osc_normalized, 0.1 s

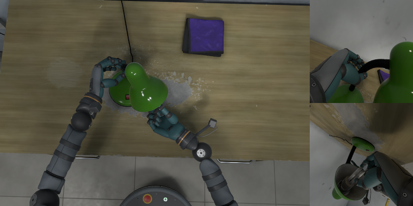R 517 25 129, 60 61 52, 24 49 -84, 24, tips 15 20 125, 15 74 125, 7 44 74, -10 40 65, -21 39 59. L 631 127 150, 49 -79 -37, -87 -44 -22, 16, tips 16 -29 124, 22 -60 126, 5 -60 125, -12 -56 121, -28 -56 109. Camera 304 15 1177, 20 0 -98, 3 -100 0

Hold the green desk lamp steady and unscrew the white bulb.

[0.000, 0.000, 0.000, 0.182, 0.186, 0.164, 0.69, 0.000, 0.012, 0.000, 0.000, -0.013, 0.000, 0.000, 0.000, 0.000, 0.000, 0.000, 0.000, 0.000, 0.000, 0.000, 0.000, 0.000, 0.000, 0.000, 0.000, 0.000, 0.98, 0.000, 0.000, 0.000, 0.000, 0.000, 0.000, 0.000, 0.000, 0.000, 0.000, 0.000, 0.000, 0.000, 0.000, 0.000]
